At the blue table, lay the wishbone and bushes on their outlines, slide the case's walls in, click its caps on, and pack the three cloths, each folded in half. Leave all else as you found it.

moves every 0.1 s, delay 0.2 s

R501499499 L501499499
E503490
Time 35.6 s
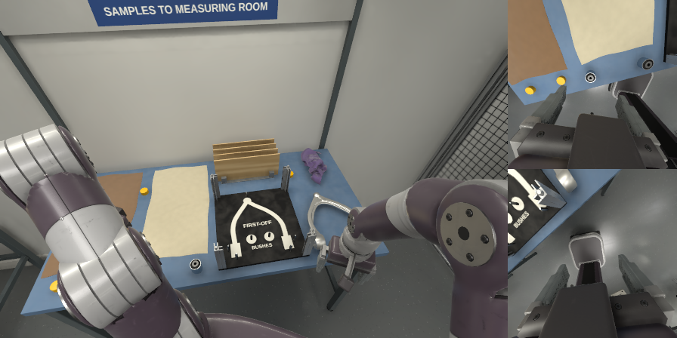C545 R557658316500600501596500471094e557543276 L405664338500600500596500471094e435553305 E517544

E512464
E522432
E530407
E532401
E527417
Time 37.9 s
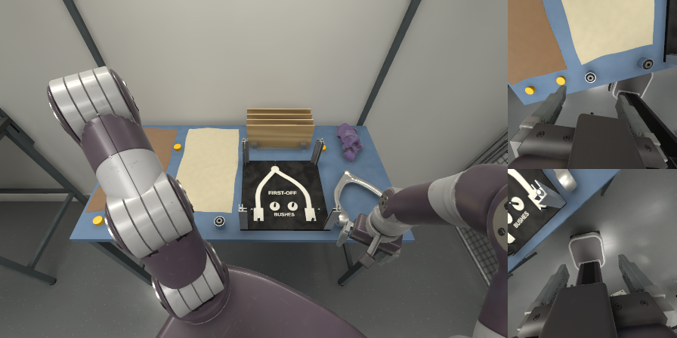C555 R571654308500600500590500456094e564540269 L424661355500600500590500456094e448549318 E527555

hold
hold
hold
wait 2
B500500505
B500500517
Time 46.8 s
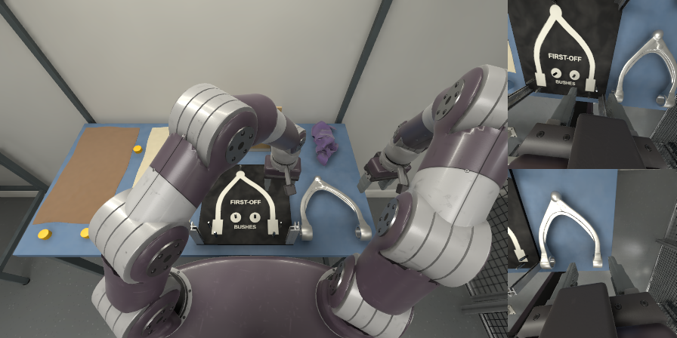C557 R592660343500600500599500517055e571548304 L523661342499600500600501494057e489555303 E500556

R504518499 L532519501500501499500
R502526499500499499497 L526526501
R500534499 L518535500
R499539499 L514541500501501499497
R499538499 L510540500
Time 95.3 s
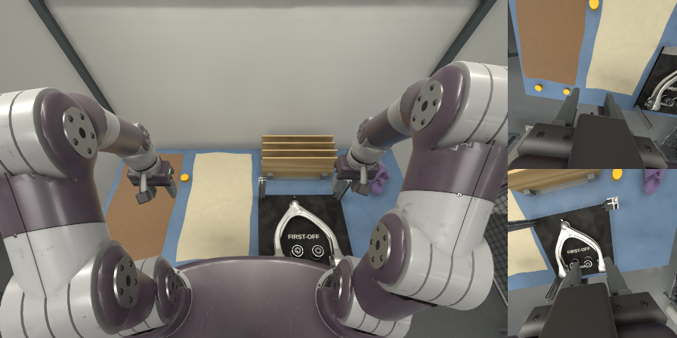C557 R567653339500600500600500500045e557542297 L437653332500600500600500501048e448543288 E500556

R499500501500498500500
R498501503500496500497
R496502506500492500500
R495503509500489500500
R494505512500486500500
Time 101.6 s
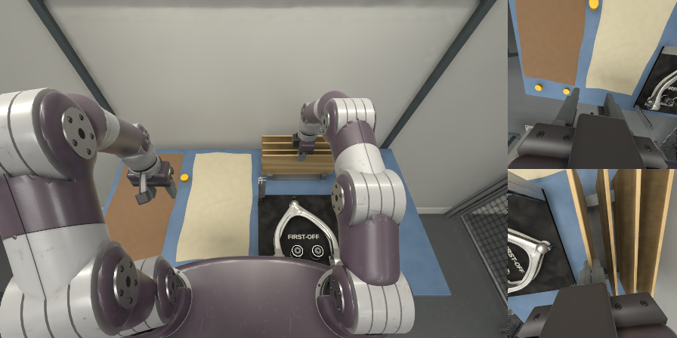C557 R546685391500600500499500600005e548585336 L437653332500600500600500501048e448543287 E500556

R500478498
R500474497
R500471495
R500468494
R500466493
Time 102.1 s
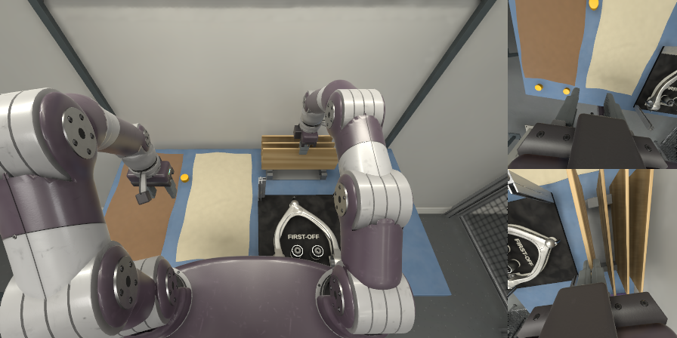C557 R546674390500600500499500600005e548577334 L437653332500600500600500501048e448543287 E500556

R500465493
R501466492
R501466491499501501500
R503471488500504501500
R505478484500507500500
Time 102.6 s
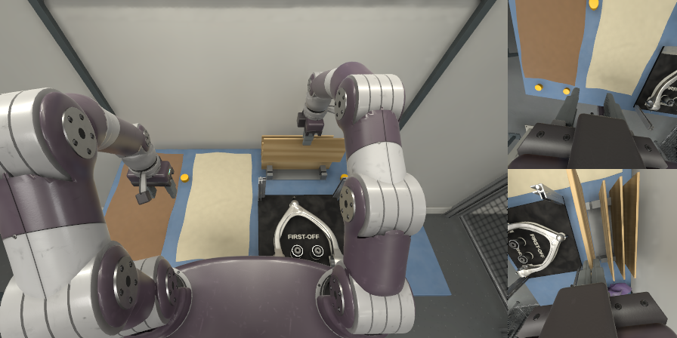C557 R546656386500600500499500600005e548566327 L437653332500600500600500501048e448543287 E500556

R508485479500510499500
R510490474499513499500
R511495470499516500500
R512498469500517500500
R513499468500517500500
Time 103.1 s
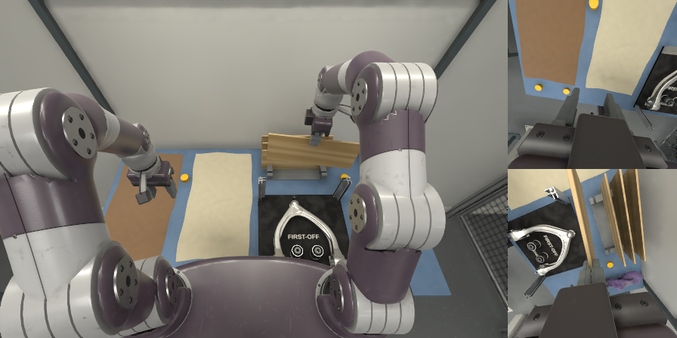C557 R550648377500600500517500599005e549555319 L437653332500600500600500501048e448543287 E500556

R513499469499517500500
R514498469499518500500
R514499470499517500500
R514499472499517499500
R515499474499517499500
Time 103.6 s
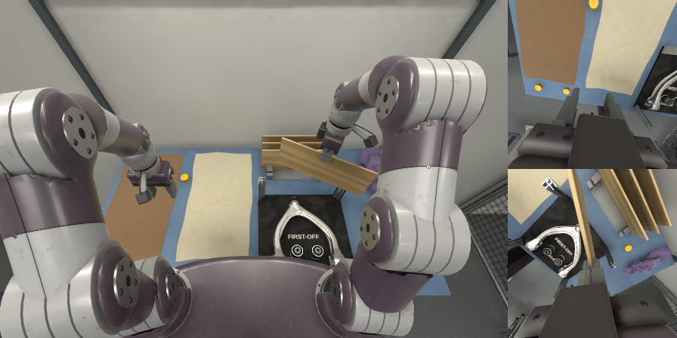C557 R557648361499600500547500588005e553547308 L437653332500600500600500501048e448543288 E500556

R517498477500518500500
R518498479500518500500
R519499481499517499500
R519499482499517499500
R519499481500517500500
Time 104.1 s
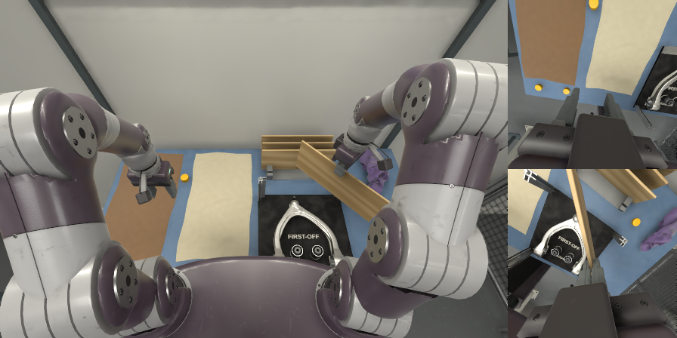C557 R566648349499600500573500568005e556543300 L437653332500600500600500501048e448543288 E500556

R519498480500517500500
R519498480500517499500
R519498480499518499500
R518499481499517500500
R518499481500517500500
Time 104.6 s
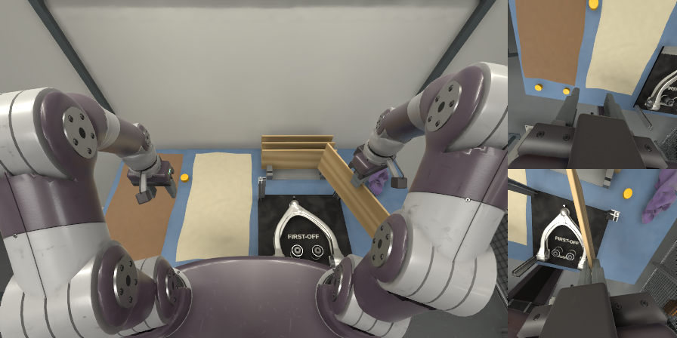C557 R576648339500600500591500541005e560541294 L437653332500600500600500501048e448543288 E500556

R516499482500516499500
R514500483500515499500
R511502485500512500500
R507503486499510500500
R503504489499508500500
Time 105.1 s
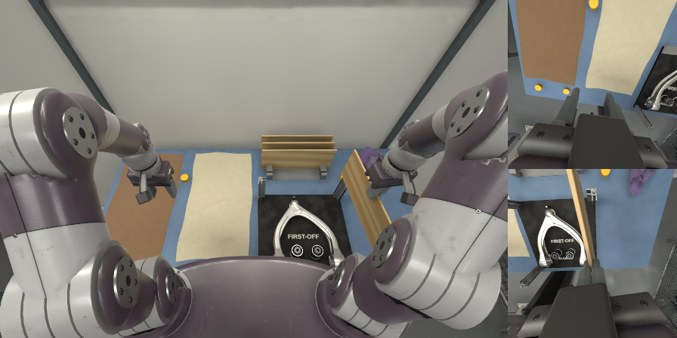C557 R585648330500600500599500513005e563540289 L437653332500600500600500501048e448543288 E500556

R501504492500505499500
R500502494500503499500
R499501496500502500500
hold
hold
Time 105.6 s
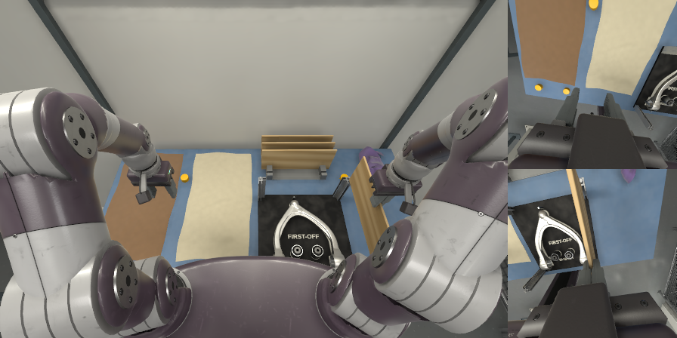C557 R587651326500600499600500502005e564540288 L437653332499600500600501501048e448543288 E500556

hold
R500500499
R500502500501501499500
R500504500
R500503500501501500500
R500501500501500500500
hold
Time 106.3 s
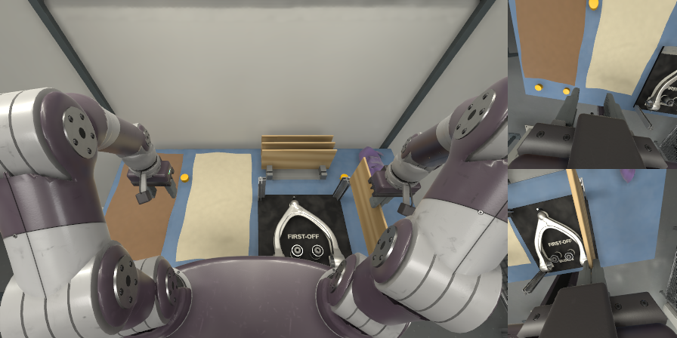C557 R587652326501600500600499500005e565540289 L437653332499600500600501501048e448543288 E500556

R500499499
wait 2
R500499499
hold
R500500499
R500501499
R500502499
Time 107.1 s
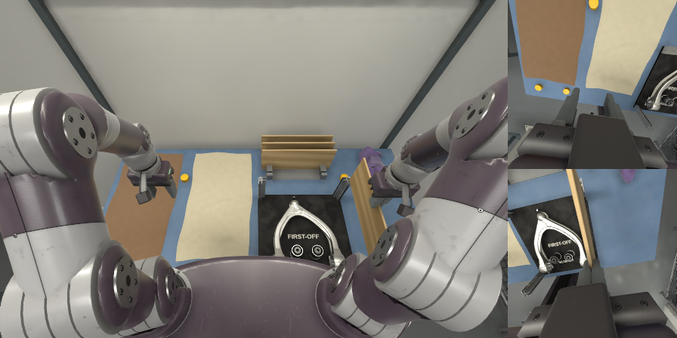C557 R587653326501600501600499500005e565541289 L437653332499600500600501501048e448543288 E500556

R500503499
R500503499
R500503499
R500504499
R499504499
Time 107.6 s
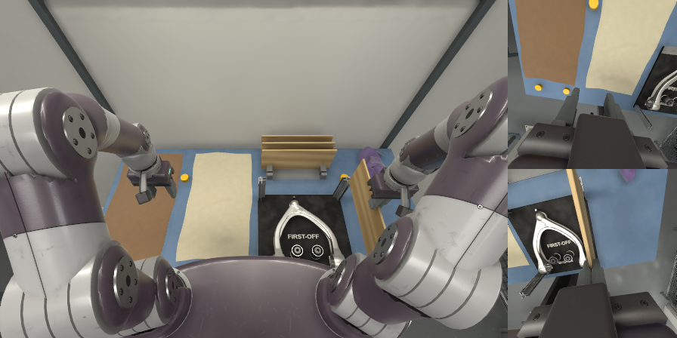C557 R587655326501600501600499501005e566542290 L437653332499600500600501501048e448543288 E500556

R499503499
R499503499
R500503499
R500503499
R500502499
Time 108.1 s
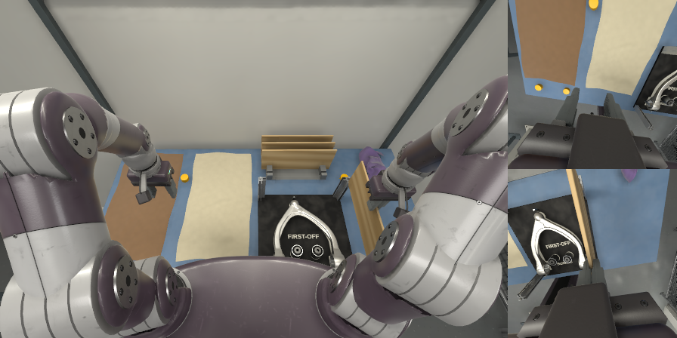C557 R587657326501600501600499501005e567543292 L437653332499600500600501501048e448543288 E500556

R499502499
hold
hold
hold
hold
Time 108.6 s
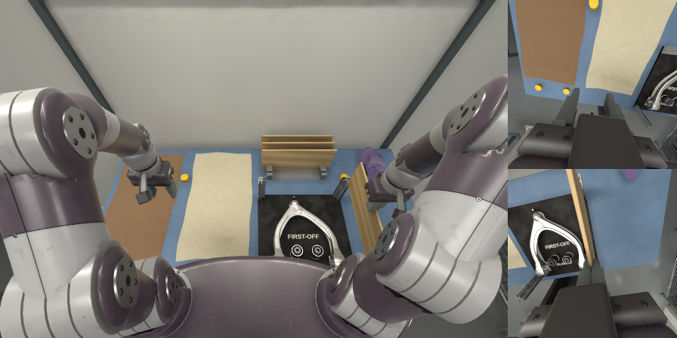C557 R587659326501600501600499501005e567544293 L437653332499600500600501501048e448543288 E500556

hold
R499499499
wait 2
R499500499
R499501499
R499503499e504500506 Le500501500
R499504499
R500505499
R500505499
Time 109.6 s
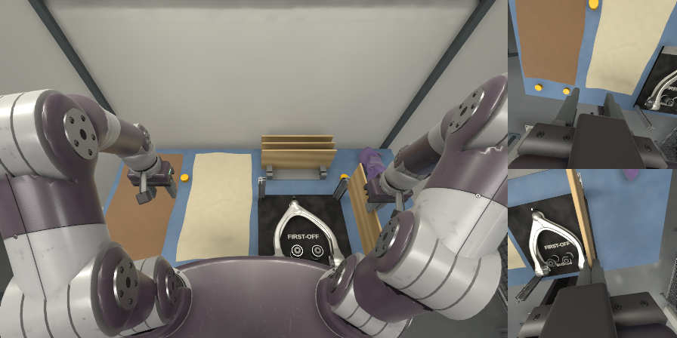C557 R587661326501600501600499501005e568544294 L437654332500600500600500501048e448544288 E500556

R499504499
R499504499
R499504499
R499504499
R499504499
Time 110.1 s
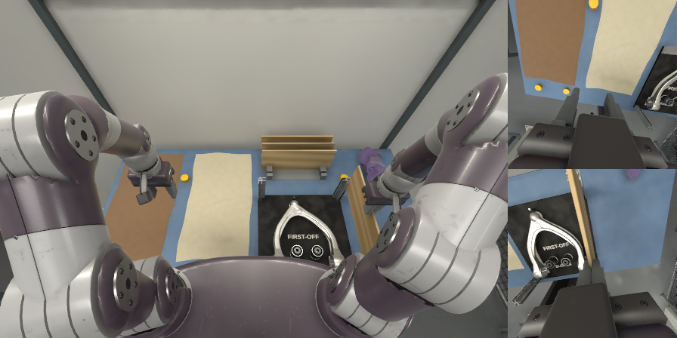C557 R587664326501600501600499501005e569546297 L437654332499600500600501501048e448544288 E500556

R500505499
R500505499
R499504499
R499504499
R499504499
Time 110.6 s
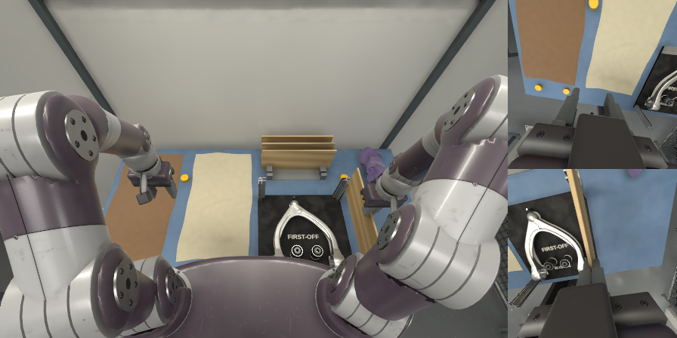C557 R587667326501600501600499501005e571548299 L437654332499600500600501501048e448544288 E500556

R499504499
R499505499
R499505499
R500504499
R500504499
